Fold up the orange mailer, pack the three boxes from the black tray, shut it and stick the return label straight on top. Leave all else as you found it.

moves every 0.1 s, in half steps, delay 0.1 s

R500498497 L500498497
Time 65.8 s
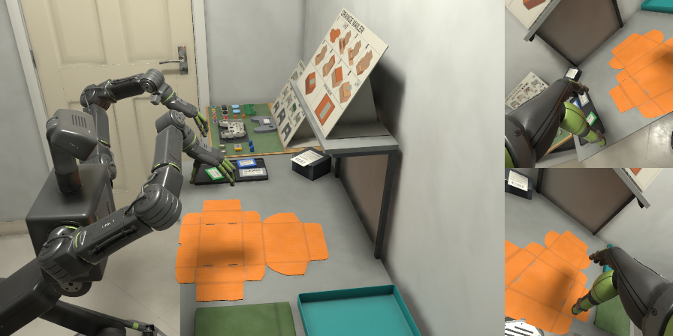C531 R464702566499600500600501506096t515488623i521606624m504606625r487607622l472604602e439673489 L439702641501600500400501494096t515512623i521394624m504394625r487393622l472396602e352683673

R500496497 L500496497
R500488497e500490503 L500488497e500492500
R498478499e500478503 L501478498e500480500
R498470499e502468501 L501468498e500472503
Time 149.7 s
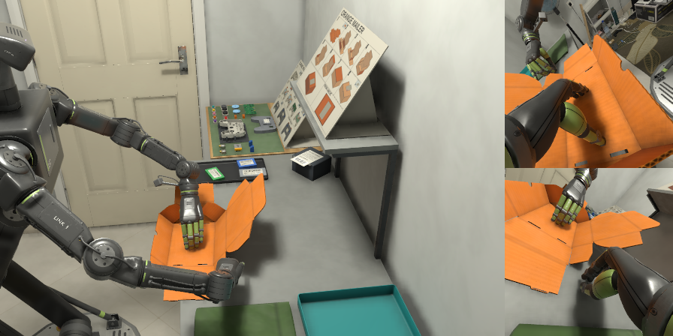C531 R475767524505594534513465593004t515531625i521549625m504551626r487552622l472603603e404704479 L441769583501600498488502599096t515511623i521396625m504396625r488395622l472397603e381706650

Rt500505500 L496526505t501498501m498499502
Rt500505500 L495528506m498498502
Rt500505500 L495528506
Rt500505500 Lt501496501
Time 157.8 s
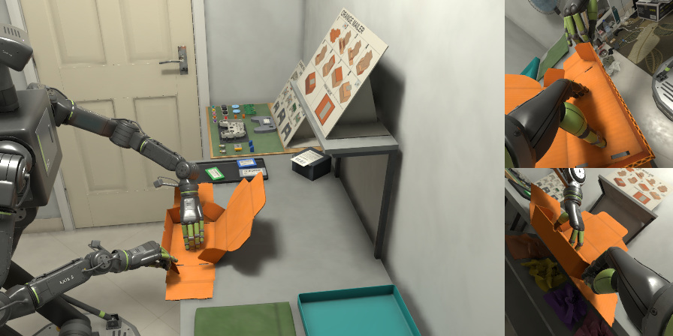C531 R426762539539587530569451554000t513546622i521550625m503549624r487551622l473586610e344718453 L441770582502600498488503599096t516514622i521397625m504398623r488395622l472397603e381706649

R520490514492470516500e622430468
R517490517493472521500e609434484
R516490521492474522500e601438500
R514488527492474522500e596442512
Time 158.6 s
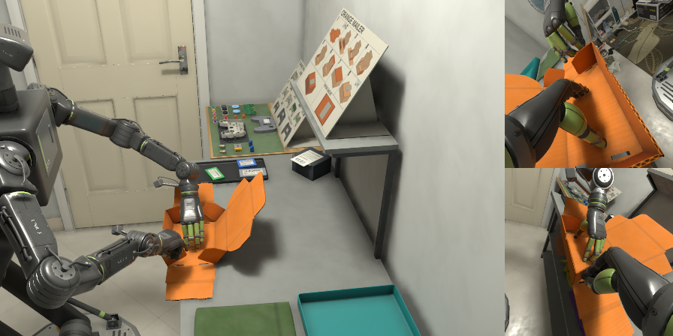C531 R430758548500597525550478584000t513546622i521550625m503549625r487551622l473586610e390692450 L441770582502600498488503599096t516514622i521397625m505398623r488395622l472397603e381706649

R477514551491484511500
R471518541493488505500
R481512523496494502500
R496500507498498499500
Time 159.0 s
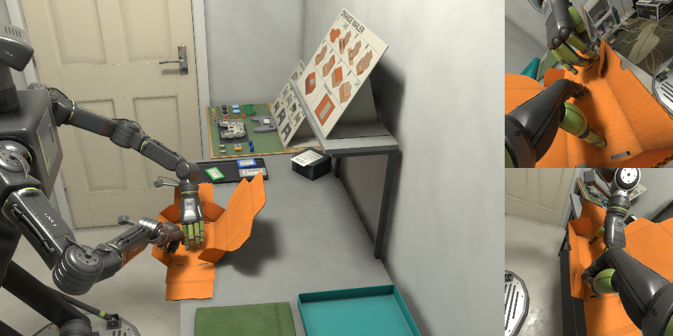C531 R425761558489598517540488591000t513546622i521550625m503549625r487551622l473586610e398694459 L441770582502600498488503599096t516514622i521397625m505398623r488395622l472397603e381706649

R510484500497504487500
R524468496495510475500
R532448490498516475500
R537434486504520480500i498483492l500499500
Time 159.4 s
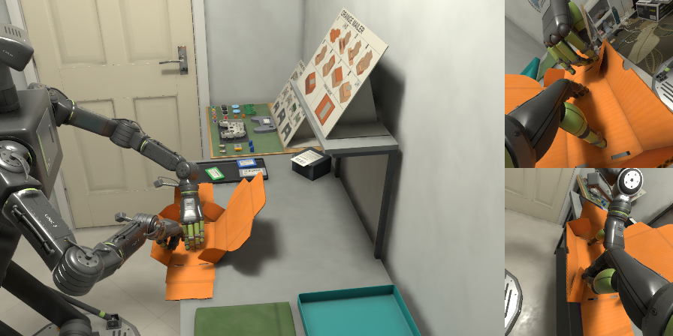C531 R427758559498599515541487590000t513546622i521550625m503549625r487551622l473586610e397695459 L441770582502600498488503599096t516514622i521397625m505398623r488395622l472397603e381706649

R530440489507524488500t505518491i499489494m501497497r500502500l499495501
R520452491509528495500t503503498i499500498m501503499r500504500l500486501
R508470494510532498500t502484502i499513500m500510501r500514501l500485500
R500484497511534499500t501489502i499506500m500508501r500507500l501482499
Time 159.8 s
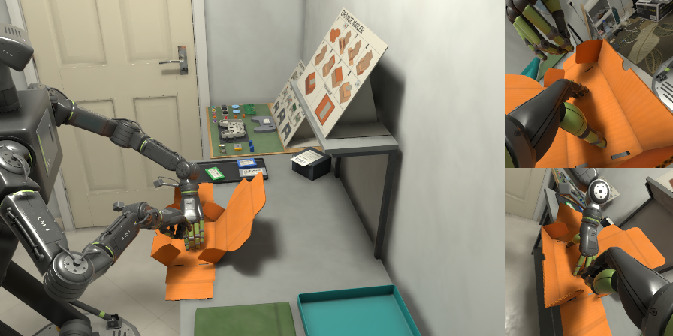C531 R433745556511598518555478581000t514546622i522551625m504551624r488552621l472580611e393695454 L441770582502600498488503599096t516514622i521397625m504398623r488395622l472397603e381706649

R496492502511534499500t501479503i500514501m500512501r500514500l500500499
R494496501511534499500t500493501i500505500m500507500r500504499l500498499
R493498502511534499500t500484500i500516500m500513500r500514500l501510500
R493498502510534500500t500497500i500503500m500505500r500502500l500501500
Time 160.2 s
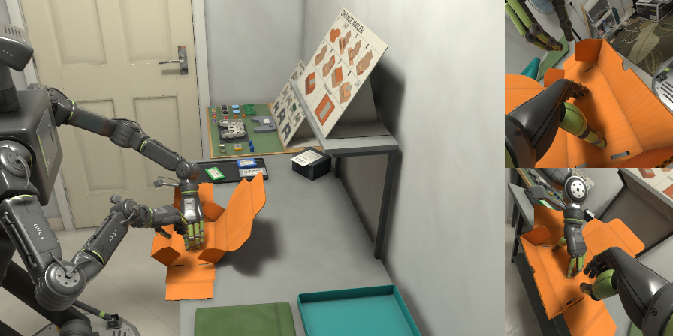C531 R433743555516596522572473564017t515530625i521563626m504562625r487565622l472568610e386703455 L441770582502600498488503599096t516514622i521397625m504398623r488395622l472397603e381706649

R492498501510536500500t500487500i500513500m500514500r500511500l500512500
R490500502511536499500t500497500i500503500m500505500r500503500l500504499e475540524
R492500504510534498500t500486500i500514500m500515500r500515500l500515499
R492500504508534499500t500497500i500503500m500503500r500503500l500507500
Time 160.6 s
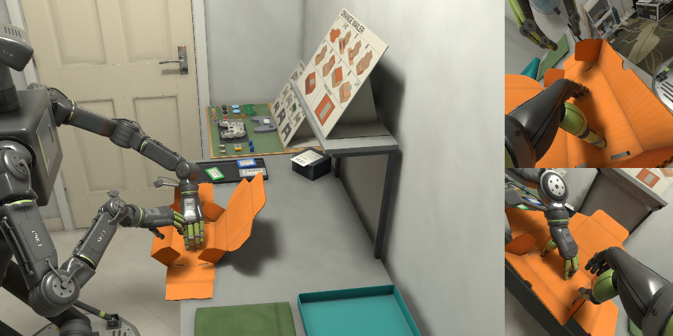C531 R431742555524594526587468536042t515518625i521576626m504576625r487576622l472578610e380712459 L441770582502600498488503599096t516514622i521397625m504398623r488395622l472397603e381706649

R490500502510534500500t500487500i500513500m500513500r500513500l500509500
R492500501510534500500t500497500i500503500m500503500r500503500l500501500
R493502502510536500500t500486500i500514500m500514500r500514500l500509497
R492502504510536500500t500493500i500506500m500506500r500506500l500506498
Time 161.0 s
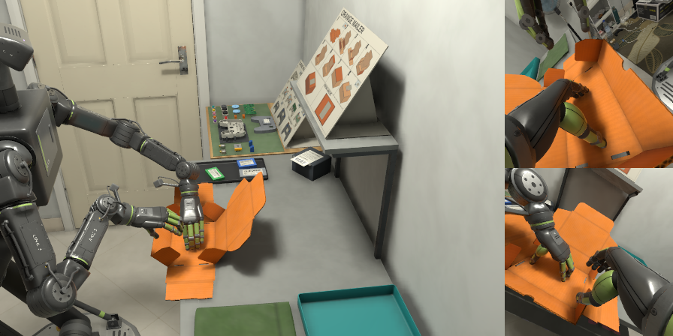C531 R429742555530592526594466510063t515508625i521586626m504586625r487587622l472588609e374721466 L441770582502600498488503599096t516514622i521397625m504398623r488395622l472397603e381706649

R492500504510534500500t500484499i500515499m500516500r500515499l500512495
R493500502510534500500t500492499i500507499m500508499r500508499l500507497e480528543
R493502502511534499500t500486496i500516495m500517496r500516496l500512493
R492502504510534498500t500492498i500508498m500506500r500507500l499507496
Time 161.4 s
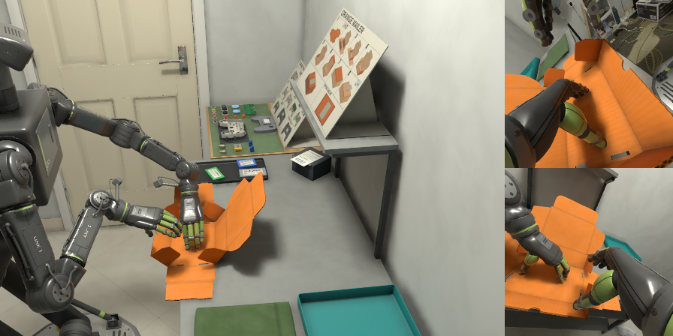C531 R427742556537590524593467482092t515493625i521600625m504600626r487600622l472598606e369728476 L441770582502600498488503599096t515514622i521397625m504398623r488395622l472397603e381706649

R490502502510534500500t500487494i500516492m500515494r500516494l500511492
R493500502510532500500t500483491i500522485m501519487r500521486l498518485
R497500500506520499500t502481487i500517487
R502500501502508501500t501486489m500512491
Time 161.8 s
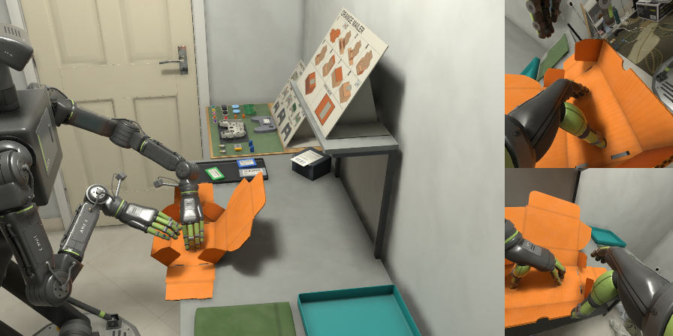C531 R425742556543588521584469456096t515479619i521618617m504617619r487618615l472610598e363734486 L441770582502600498488503599096t515514622i521397625m504398623r488395622l472397603e381706649

Rt501494494i500502497
R503500500t503498498l499504496
Rl499504496
Rt496500498l499504496
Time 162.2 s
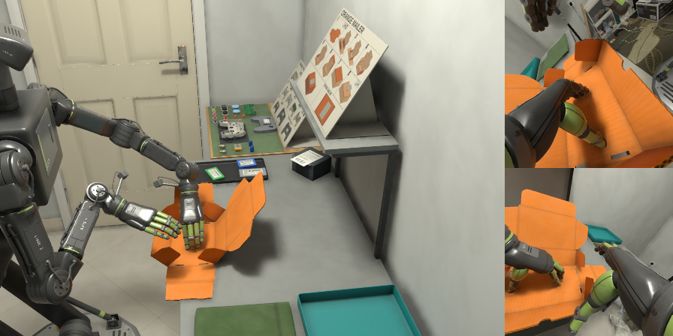C531 R425742556543588520583470453096t516465610i521628609m504629610r487629606l471620589e362734488 L441770582502600498488503599096t515514622i521397625m504398623r488395622l472397603e381706649

Rt497500499
hold
hold
R506524499492494491500e502496481
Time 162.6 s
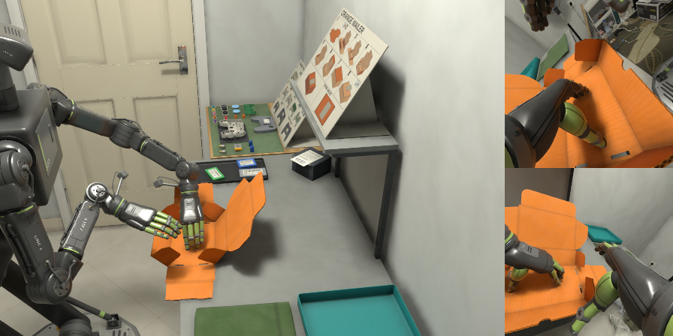C531 R425742556543588520583470453096t515465608i521628608m504629610r487629606l470623586e362734488 L441770582502600498488503599096t515514622i521397625m504398623r488395622l472397603e381706649

R508546496484488482500e501492467
R509552495482484480500e499490463
R509546495483482483500e502488466
R519538495485484487500
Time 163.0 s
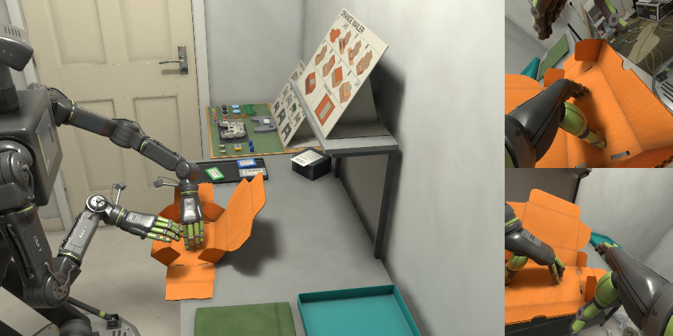C531 R426750555551584516582457463096t515465608i521628608m504629610r487629606l470623586e363733483 L441770582502600498488503599096t515514622i521397625m504398623r488395622l472397603e381706649

R531528497488484493500
R541508497496486505500
R545490496503490515500
R544488490500484516500
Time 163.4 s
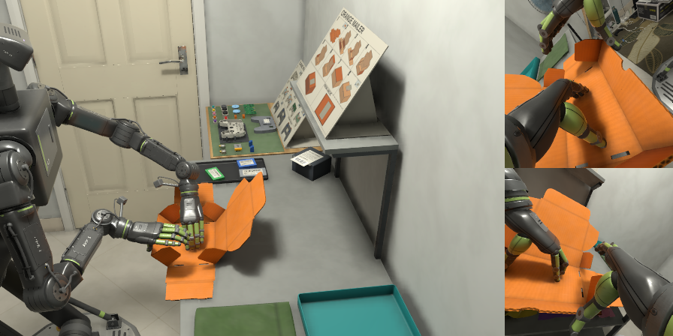C531 R432756555553583515584450477096t515465607i521628608m504629610r487629606l470623586e366730478 L441770582502600498488503599096t515514622i521397625m504398623r488395622l472397603e381706649

R543494486495476512500t499500499i500502499m500501499r500501499l499502497
R541498482495474512500
R538504482497476513500t498500499e537458455
R531512487502482517500
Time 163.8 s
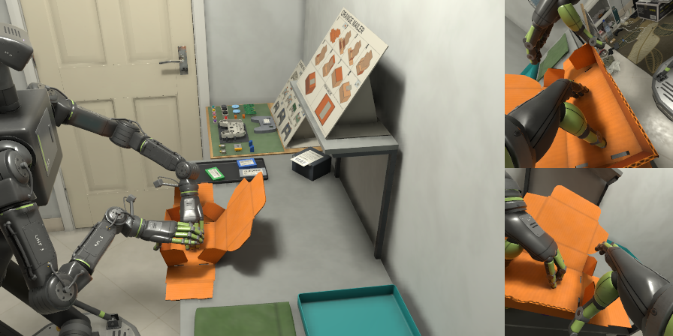C531 R440754553541589521591460491096t517463606i521629608m504630609r487630605l470623586e373724471 L441770582502600498488503599096t515514622i521397625m504398623r488395622l472397603e381706649

R525518492506488521500t497501501
R515520494508494522500t496501501
R508520496508498519500t496502501i500499501m500499500r500500501l500502498
R502516504505508512500t496502501
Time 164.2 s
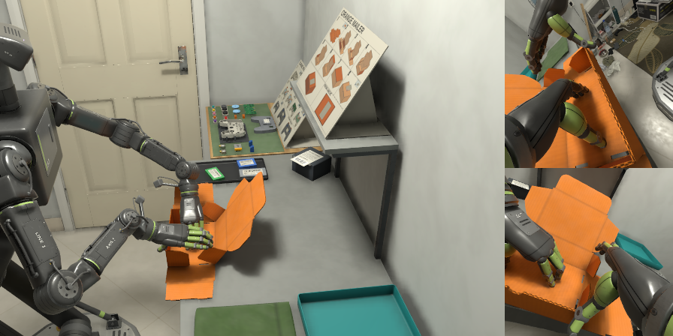C531 R444755552527592528596472499096t518463606i521630607m504630609r487630605l470623586e379718466 L441770582502600498488503599096t515514622i521397625m504398623r488395622l472397603e381706649

R495512512503520505500r500495504l501498502
R492510519503524503500t499504503i500498501r500499500l500500499
R492508522503526500500t501506505i500497502m500499501l500501499
R494506523504528501500t501505504r500497503l501498503
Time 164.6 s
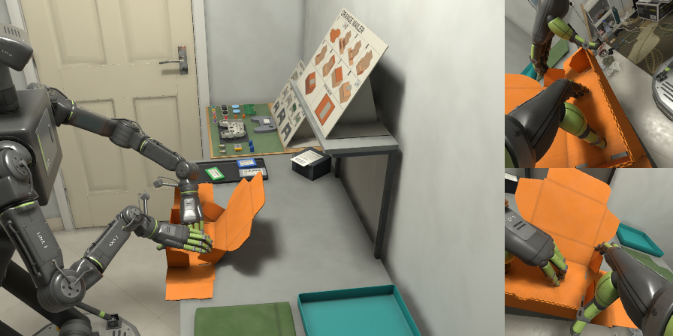C531 R443757554521593530597482487096t514464606i521628608m504630608r487627608l470622587e379721471 L441770582502600498488503599096t515514622i521397625m504398623r488395622l472397603e381706649

R494506523506526502500e495526547
R494508523505526504500t501503502m500496502r500495504l501496505e497522547
R493508521503526505500t501502501r500497502
R491510521506524508500t501500501m500496503
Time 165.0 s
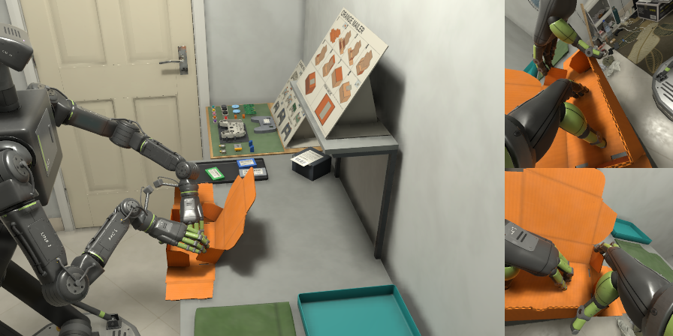C531 R441758558527592528593483467096t514467609i521626610m504631608r487625610l471620589e377727481 L441770582502600498488503599096t515514622i521397625m504398623r488395622l472397603e381706649

R492512519508522509500t501499500
R495516512507514511500t501499499i500501499
R499518504504506511500
Rt501500499
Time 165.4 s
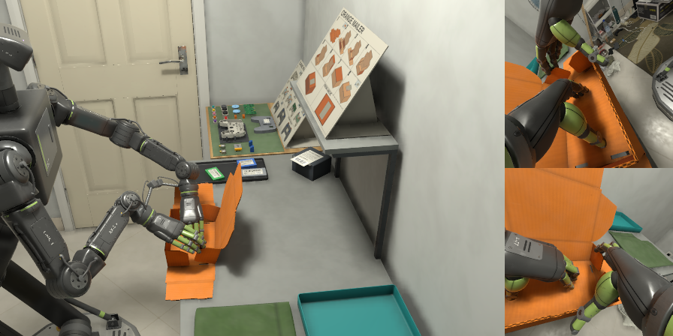C531 R440758562528592528588487453096t514467609i521626610m506632607r487623611l471619590e376730489 L441770582502600498488503599096t515514622i521397625m504398623r488395622l472397603e381706649

R502518501
Rt501502502i500499501 L492536506
Rt501504504i500498502m498493505
hold
hold
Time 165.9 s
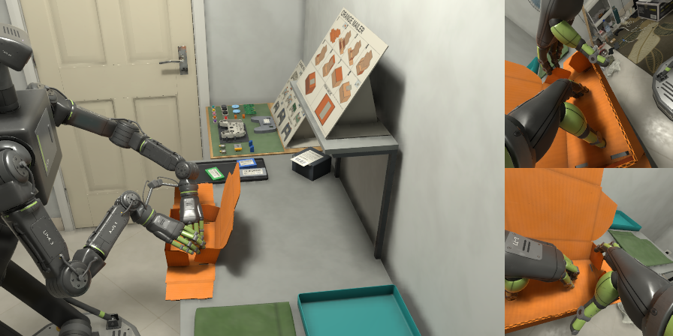C531 R439758562528592527587488452096t514467609i521625611m506634606r487623611l471619590e376730489 L441770582502600498488503599096t515514622i521397625m504398623r488395622l472397603e381706649

R502520501503500515500t501501501l501499501
R500522500502500523500t501500500i500501499
R499526502501498524500
R499530502502498525500 L494536508
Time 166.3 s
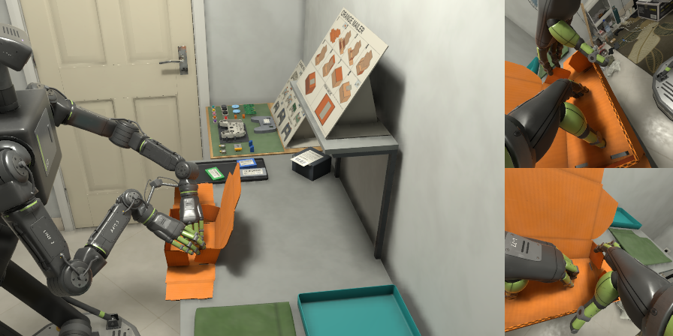C531 R439758561523594526587492452096t514468610i521625611m507636604r487624610l472618591e376730490 L441770582503600498488503599096t515514622i521397625m504398623r488395622l472397603e381706649

R499534502503498528500t501499499i500502499m496492507r501504496l498506493
R497536500503498531500i499500500m496489509r501499501l500499500
R496538502506496534500r501498501l500499501
R496540502506496534500i500499500r502498501
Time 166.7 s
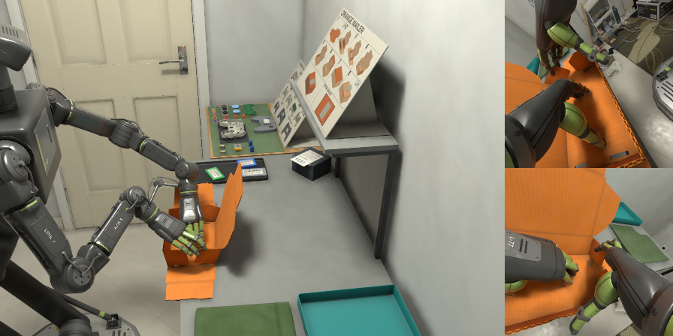C531 R438759561516596524587498451096t515466609i521626610m509644598r486630607l471618591e378730493 L441770582503600498488502599096t515514622i521397625m504397623r488395622l472397603e381706649

R495540503507496529500r502496502
Rr503496502
Rt500502501r503497502
Rt500503502i500500501m494480516
Rt500504503i500499501
Rr503496502
hold
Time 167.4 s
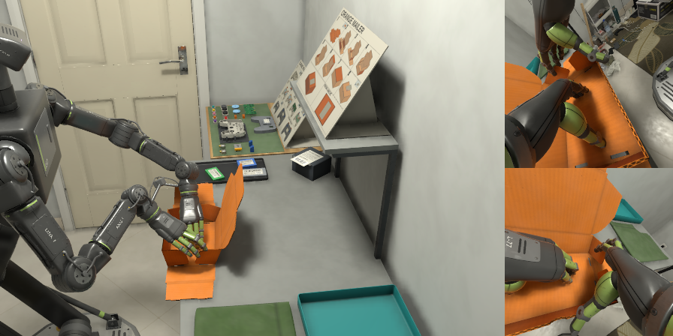C531 R438759561513596524587500451096t514466609i521625611m510646595r485632605l472617592e379730493 L441770582502600498488502599096t515514622i521396625m504397623r488395622l472397603e381706649

R493536505509494520500
R489536504510494513500t501502502r503497501
R487534503510494510500e485502480
R487530503510494510500t501502501e488500480
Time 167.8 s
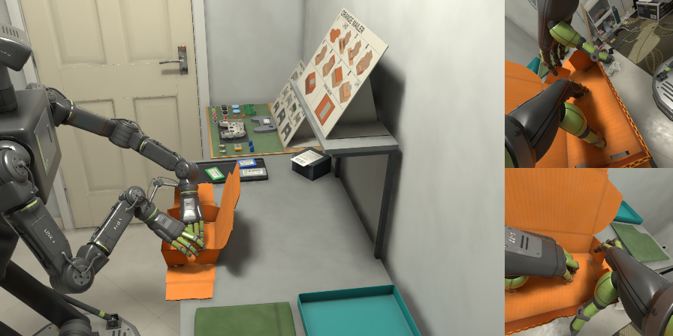C531 R437760561516596525587498451096t514466609i521625611m509645596r485630605l472617592e377730493 L441770582502600498488502599096t515514622i521397625m504397623r488395622l472397603e381706649

R490526502509496508500i500501500r502500500
R490524502507496504500t500502501m496483513
R490524502507496504500
R493520502506496502500
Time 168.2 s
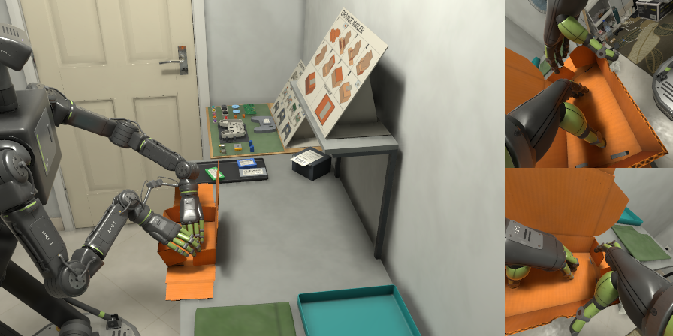C531 R435760562521594527588494453096t514465607i521626611m505636604r487629605l472617592e375731490 L441770582502600498488503599096t515514622i521397625m504397623r488395622l472397603e381706649

R497518503505496504500t501502502
R502516501503496505500i500500499
R505508494497488497500
R510500485493480486500
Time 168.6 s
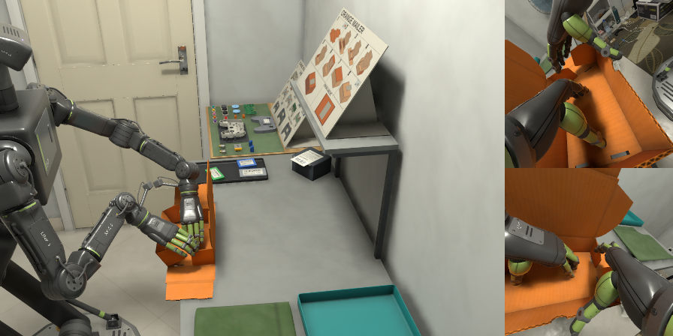C531 R434760561524593529589491455096t515465608i521625610m504632607r487629605l472617592e373731488 L441770582502600498488503599096t515514622i521397625m504397623r488395622l472397603e381706649

R513492477494476479500
R516490471498476475500
R517490470503476474500t497501500i500503499m500502499l498507492
R503502500500502503500t496501500
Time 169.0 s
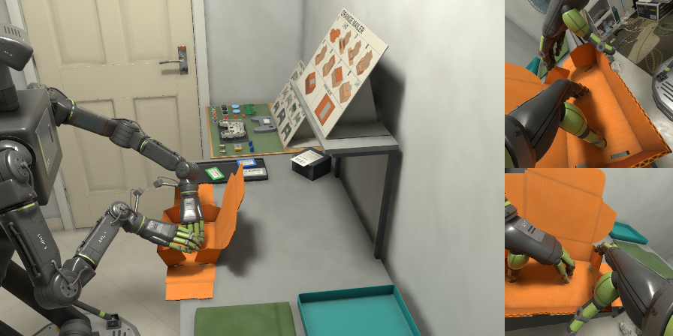C531 R436757558534589531592475471096t518464608i521626610m504627611r487629605l472617592e373728478 L441770582502600498488502599096t515514622i521397625m504397623r488395622l472397603e381706649

Rt495501500i500502499
Rt497502501
hold
hold
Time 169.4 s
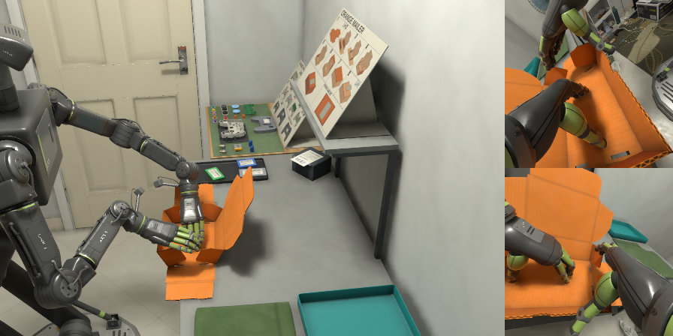C531 R436758558531590530592479468096t514464607i521628609m504629610r487629605l470622587e373728479 L441770582502600498488503599096t515514622i521397625m504398623r488395622l472397603e381706649

R510498485505488488500
R516492471511478478500
R518492463515476476500t499503502
R518494466513476477500
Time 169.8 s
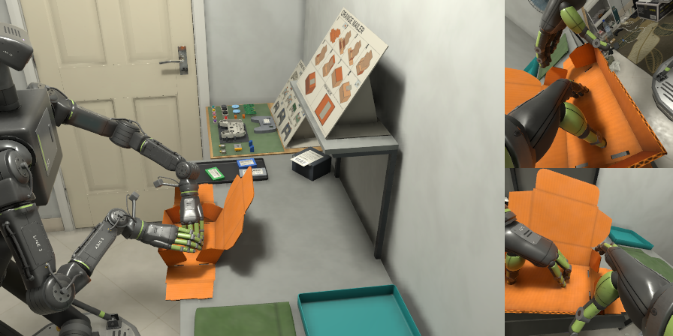C531 R438756555537585538593471476096t516464607i521628609m504629610r487629605l470622587e371725471 L441770582502600498488502599096t515514622i521397625m504398623r488395622l472397603e381706649

R513498477507484485500t497503502
hold
Rt496503502
hold
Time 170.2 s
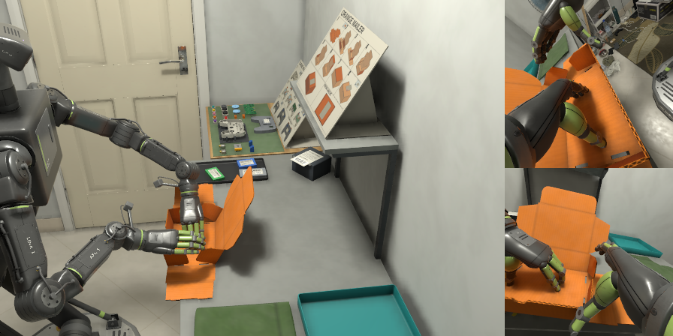C531 R440755551540580545592464483096t515465608i521628609m504629610r487629605l470622587e369720462 L441770582502600498488503599096t515514622i521397625m504398623r488395622l472397603e381706649

Rt498502501
hold
R506502499503500500500
R510506500513504503500
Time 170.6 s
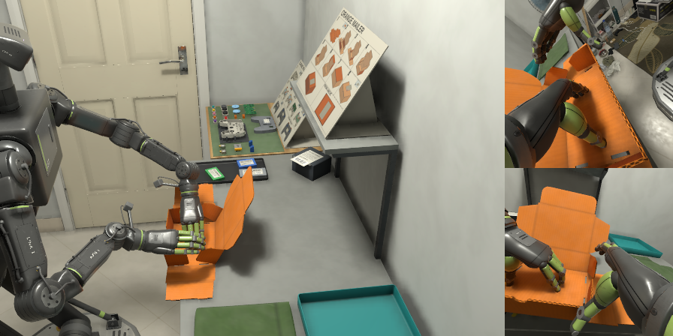C531 R440755551540580546592464483096t514466608i521628609m504629610r487629605l470622587e369720462 L441770582502600498488503599096t515514622i521397625m504398623r488395622l472397603e381706649

R512510502519506508500e498500499
R507514501523502513500
R503514500519496515500t501501501
R501510506508490509500t501500500
